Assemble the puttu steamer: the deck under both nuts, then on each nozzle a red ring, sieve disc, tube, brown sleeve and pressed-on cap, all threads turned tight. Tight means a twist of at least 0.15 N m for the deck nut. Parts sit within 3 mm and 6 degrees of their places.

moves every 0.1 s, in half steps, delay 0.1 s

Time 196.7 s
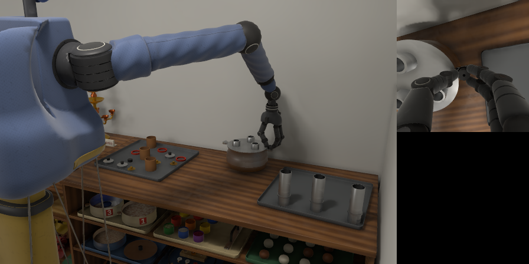C519 R590673702500600500552500415014t500481676i515517677m485518678e542533614

R499496498500610500500t500512495i500493497m500492497
R499494498500612500500t500513495i500492497m500491497
R499494498501612502500t500514495i500491497m500490497
R498496497501610502500
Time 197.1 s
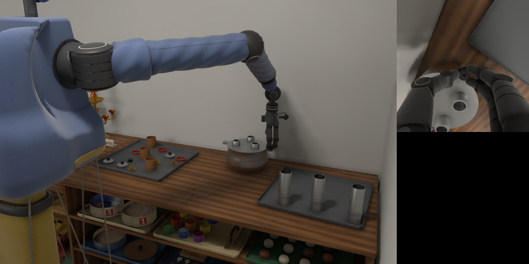C519 R590673702500600500483500402014t500481676i515517677m485517677e545542610

R499496496500608500500
R498496497500606500500
R496496495500606500500e496536505
R496496495500606500500
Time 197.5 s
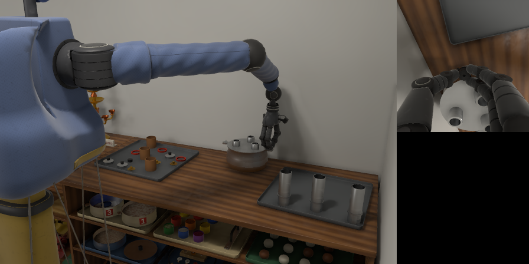C519 R591673702500600500418500443014t500481676i515517677m485517678e546548608

R496496495500606500500
R496496495500604500500
R496496495500602500500
R495496496500602500500e492526506
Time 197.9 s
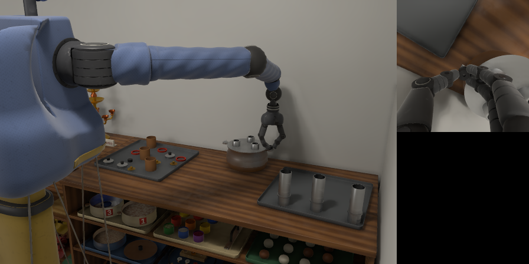C519 R591673701500600500403500526014t500481676i515517677m485517678e547554606

R495496496502602499500
R495496496500602500500
R495496496501600502500
R495496496501600502500
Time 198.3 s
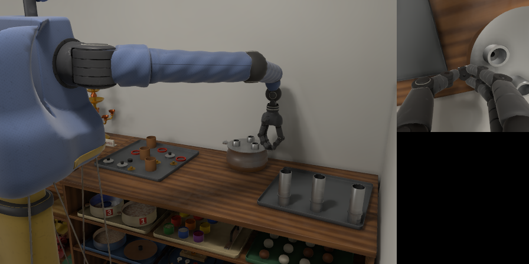C519 R591673701500600500447500585014t500481676i515517678m485518678e547559605

R495496496500602500500
R496496498500602500500e491522514
R494496499500602500500
R494496499500602500500
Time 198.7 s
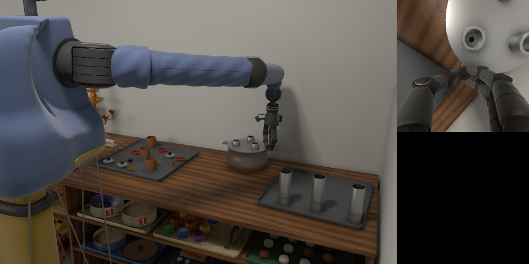C519 R590673701500600500510500599014t500481676i515517678m485518678e547563604

R494496499500602500500
R496496498500600500500
R496496498502600499500e494518509
R496496498502602499500
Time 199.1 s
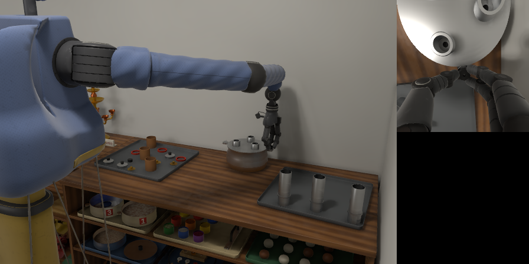C519 R590673701501600500581500558014t500481676i515517678m485518678e547567603

R497496500500586500500
R497496500500548500500
hold
hold
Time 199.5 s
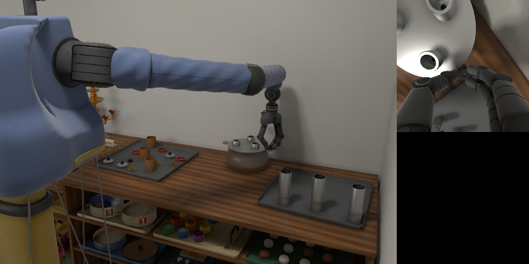C519 R590673701500600500595500531013t500481676i515518678m485517678e546569604

Rt500511496i500492497m500492497e495496514
R498494497500492500500t500505499i500497499m500497499e497486512
R498492497500460500500t500499500i500501500m500501500e498478514
R498492497500424500500t500498500i500502500m500502500e497480512
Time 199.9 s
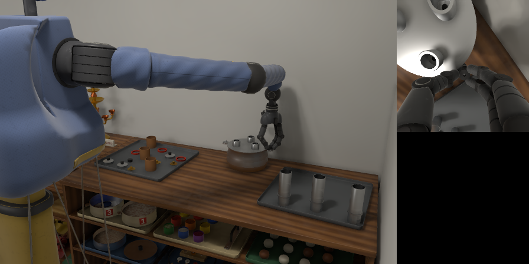C519 R590673701500600500591500542015t500480677i515518678m485518678e547566604

R498492497500406500500t500497500i500503500m500503500e495480511
R499490498500400500500t500496500i500503500m500504500e494482512
R499490498499398498500t500496500i500504500m500505500
R497492500499398498500
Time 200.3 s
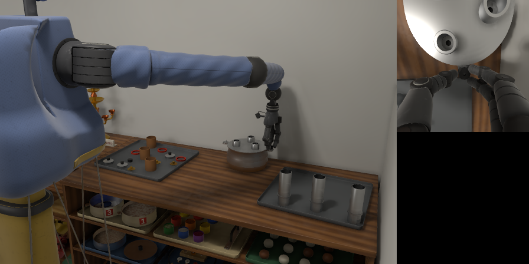C519 R590672701500600500540500592023t500476677i515522678m485522678e547561604

R497494500500398500500i500502500m500502500
R499494498500398500500t500499500
R499494498500400500500
R499496498500400500500e491482519
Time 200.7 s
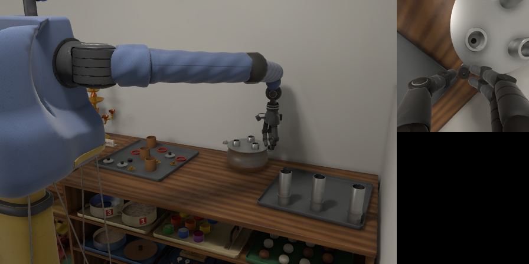C519 R590672701500600500466500594027t500475677i515524678m485524678e547557604

R500496500499398498500
R498494501500398497500
R497496502500398500500
R498496501500398500500
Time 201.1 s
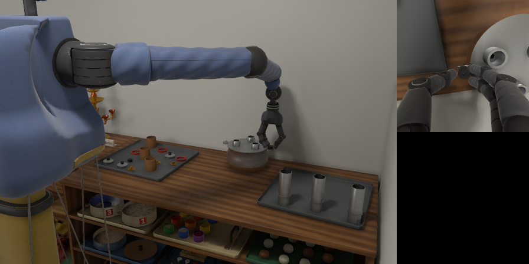C519 R591672701500600500411500545027t500475677i515524678m485524678e547552606

R497496500499396498500e492482526
R497494500499400498500
R496494501499408498500
R496496501500410500500
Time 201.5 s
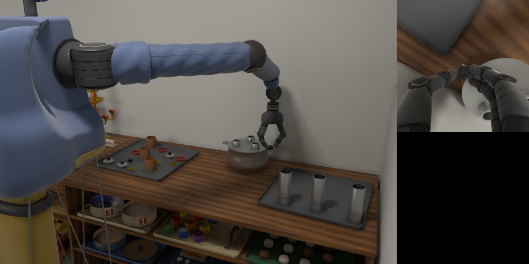C519 R591672702500600499406500466027t500475677i515524678m485524678e546547608

R496496501500406500500
R496494501502398499500
R496496501499392498500
R494496499499390498500
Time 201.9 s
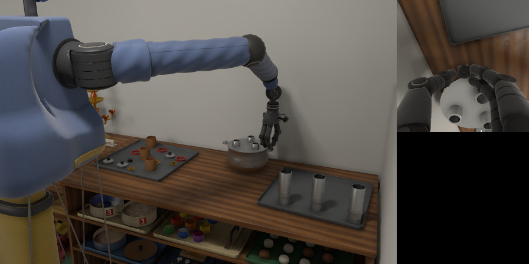C519 R590672702500600500455500411027t500475677i515524678m485524678e545542610

R494494502500388500500
R496494498500390500500
R494496499499388498500
R494496499500388497500
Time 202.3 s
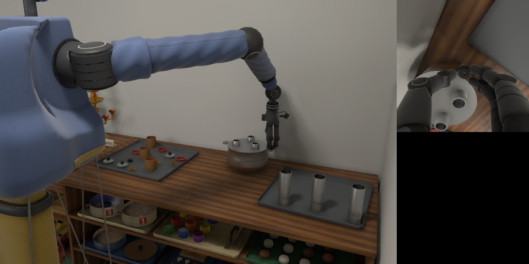C519 R590672702500600499526499403027t500475677i515524678m485524678e543535613

R494496499500392500500e481472529
R495494496500396500500
R496494498500428500500
R498496497500472500500
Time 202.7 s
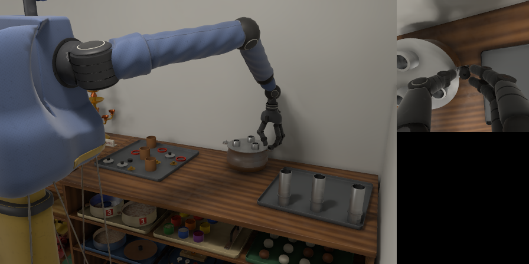C519 R590672702500600500582500443027t500475677i515524678m485524678e540527617

hold
hold
R496496498
hold
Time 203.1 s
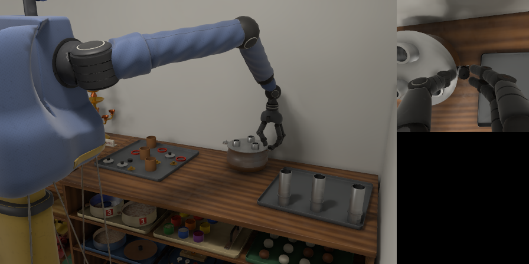C519 R590672702500600500583500444027t500475677i515524678m485524678e540527616

hold
hold
R496502498t500503500i500497500m500497500e501524504
R496508498t500505500i500494500m500494500e504536502
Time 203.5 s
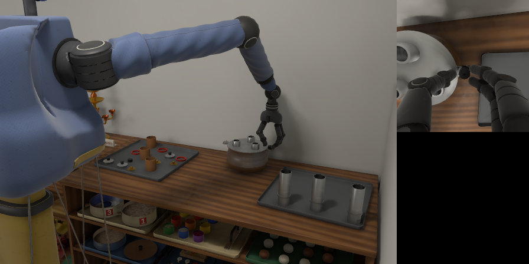C519 R590672702500600500583500444026t500475677i515524678m485524678e541528616

R496506495t500505500e502530503
Rt500505500i500494500m500494500e501524504
Rt500505500i500500499m500494500
R494496499500506500500t500500499m500494500e504534499
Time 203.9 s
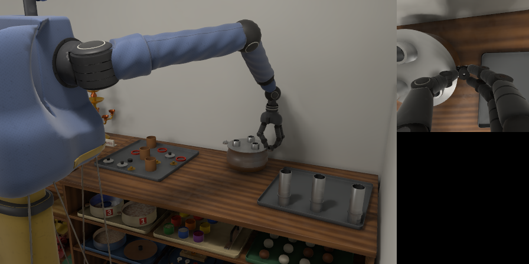C519 R590673701500600500583500444017t500480677i515519679m485518679e542530615

R496498498500538500500t500505498i500494498m500496498e508544494
R499498498500572500500t500510496i500488497m500491496
R500496500500592500500t500515494i500485496m500489495
R497496500500604500500i500488496
